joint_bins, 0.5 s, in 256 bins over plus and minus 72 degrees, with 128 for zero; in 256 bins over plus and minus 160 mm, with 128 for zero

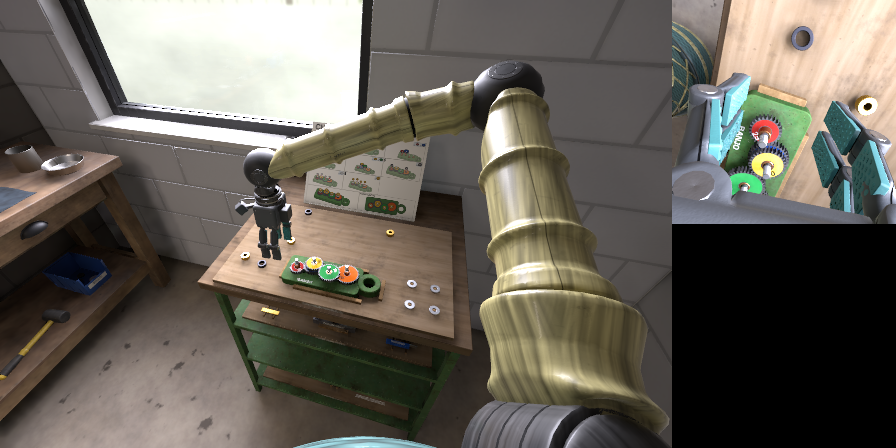R joints 115 43 56 108 103 69 10, 714 -191 116, -1 0 -100, 74 -68 0, 68. Torso joints 677. Base. Head -29 40. Camera 125 -43 675, 67 -38 -64, -49 -87 0

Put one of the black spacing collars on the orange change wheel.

119 119 128 118 127 122 120 154 128 128 128 128 128 128
